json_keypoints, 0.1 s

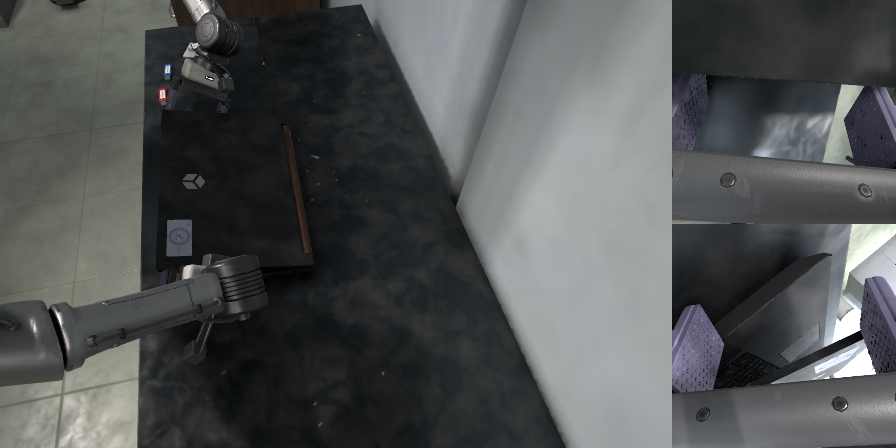R 442 -330 53, -52 42 -74, -84 -8 54, 94. L 400 99 51, -44 -50 -74, -84 -8 54, 94. Base. Camera 639 -714 755, 5 57 -82, 100 -9 0
{"right": {"points": [504.3, -380.2, 142.0, 489.2, -325.7, 21.8, 393.9, -334.8, 83.6]}, "left": {"points": [452.9, 159.8, 140.2, 352.7, 95.0, 81.9, 448.0, 103.8, 19.9]}, "base": [0.0, 0.0, 0.000]}

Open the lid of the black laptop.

{"right": {"points": [498.2, -380.5, 144.1, 483.0, -325.6, 24.1, 388.3, -332.2, 87.1]}, "left": {"points": [444.2, 163.3, 143.4, 346.3, 94.8, 85.4, 441.1, 106.6, 23.3]}, "base": [0.0, 0.1, 0.000]}
